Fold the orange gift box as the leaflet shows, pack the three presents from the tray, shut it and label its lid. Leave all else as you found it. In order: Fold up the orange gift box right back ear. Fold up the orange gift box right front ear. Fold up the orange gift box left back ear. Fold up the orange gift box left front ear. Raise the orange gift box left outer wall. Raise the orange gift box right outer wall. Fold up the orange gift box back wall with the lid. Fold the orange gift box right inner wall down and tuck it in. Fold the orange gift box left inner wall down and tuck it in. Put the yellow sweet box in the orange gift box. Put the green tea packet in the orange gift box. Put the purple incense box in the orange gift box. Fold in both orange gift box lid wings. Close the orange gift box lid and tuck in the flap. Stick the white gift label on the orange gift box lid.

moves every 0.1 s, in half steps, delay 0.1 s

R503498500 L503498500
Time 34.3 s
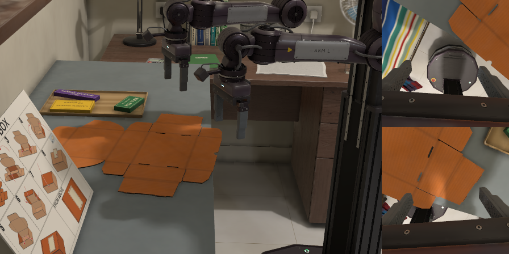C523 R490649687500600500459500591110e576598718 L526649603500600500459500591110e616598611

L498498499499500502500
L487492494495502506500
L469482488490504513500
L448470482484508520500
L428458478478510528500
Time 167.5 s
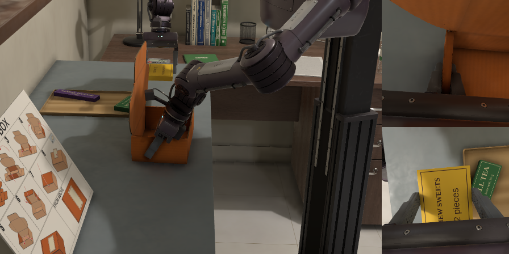C523 R477655730501594466400501500084e536548774 L471679628449586502504500600009e540595559

L488500511
L496500502500498500500
hold
hold
L502500497500500500521
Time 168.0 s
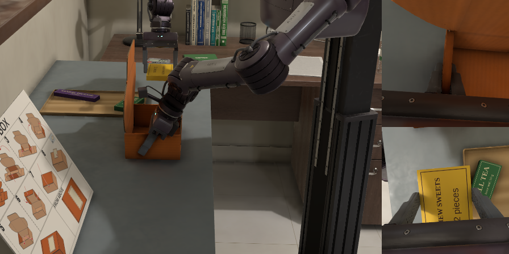C523 R477655730501594466400501500084e537548774 L469679630449586500500500600009e539596562

hold
hold
hold
hold
hold
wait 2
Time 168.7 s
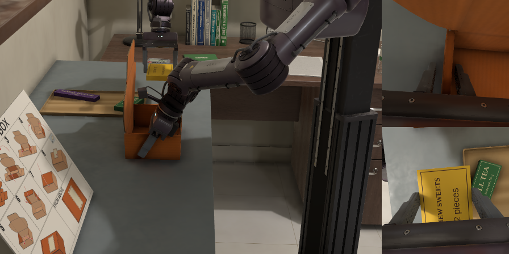C523 R477655730501594466400501500084e537548774 L469679630449586500500500600030e539596562

L503494500e493494502
L506474499
L510452500
L516434500
R504496495 L521424499500502500500e506496487
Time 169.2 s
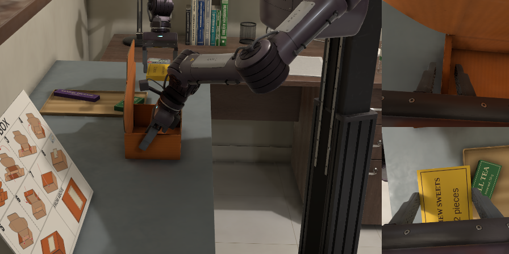C523 R477655730501594466400501500084e537548774 L470670631449586500500500600030e540595559

R509498479 L524432489500504500500e508492481
R515500456 L527448476498508499500e512490472
R521500429 L535468456498514496500
R525500415 L543480440498520496500
R527500409 L552486429499524494500
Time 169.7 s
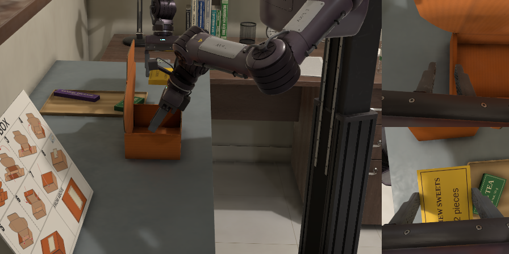C523 R480655716501594466400501500084e534549773 L479658622451587505511501599030e547591548

R526500406 L557486422499526494500
R522500408 L555486421499526494500e569454427
R514500409 L554488423499526494500e570452438
R507502408 L546490437499522494500e561460452
R502502404 L535492453501516496500
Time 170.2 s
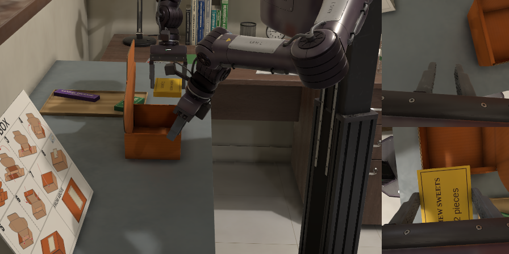C523 R485656690501594466400501500084e520554768 L493654601458589515534500594030e566579529

R499500405 L520494475500508497500
R498500406
R494502408e422520440
R489502412
R487500426
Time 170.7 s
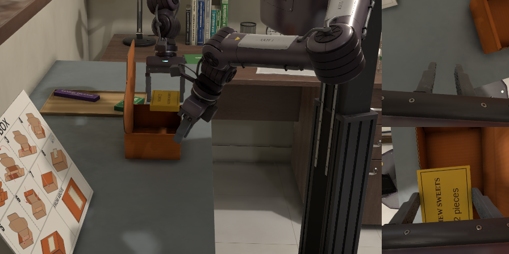C523 R482657665501594466400501500084e499560754 L495654598460590516538500593030e569577527

R490500446
R497498472499502502500
hold
R502498501
hold
